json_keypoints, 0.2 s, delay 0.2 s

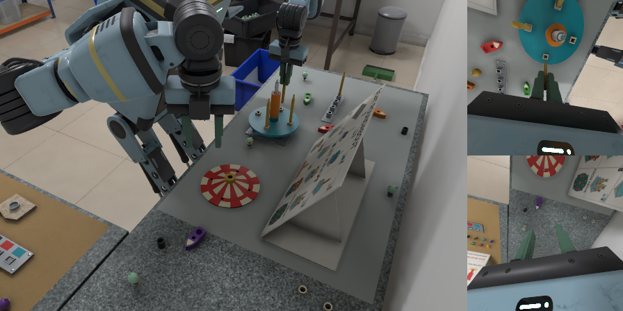R 399 -416 1129, -1 0 -100, 89 47 -1, 42. L 349 155 950, 0 0 -100, -100 0 0, 7. Base. Camera 687 -847 1549, -35 66 -66, 88 47 0
{"right": {"points": [400.3, -416.4, 1249.4, 371.4, -430.4, 1129.7, 426.1, -401.6, 1129.1]}, "left": {"points": [349.1, 155.3, 1070.1, 335.2, 155.2, 950.1, 362.0, 155.3, 950.0]}, "base": [0.0, 0.0, 0.000]}

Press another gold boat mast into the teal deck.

{"right": {"points": [400.3, -416.7, 1249.3, 371.4, -430.7, 1129.6, 426.0, -401.9, 1129.0]}, "left": {"points": [349.3, 146.9, 1068.0, 339.3, 147.1, 948.0, 359.3, 147.1, 948.0]}, "base": [-0.1, -0.2, 0.000]}
